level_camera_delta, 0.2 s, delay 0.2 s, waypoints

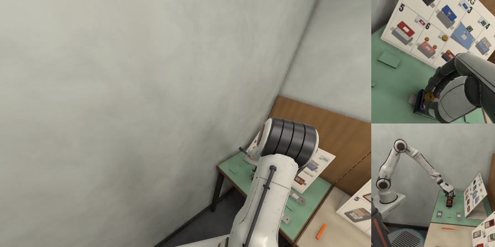R 493 775 537, 3 100 1, 93 -4 37, 16, tips 21 47 176, 33 85 177, 9 84 177, -14 57 88, -30 57 79. Base. Camera 840, 0 56 83, 100 0 0

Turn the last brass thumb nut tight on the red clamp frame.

R501499503500582499485t501513496i499495498m499494498r500502494l500501496 B500500500
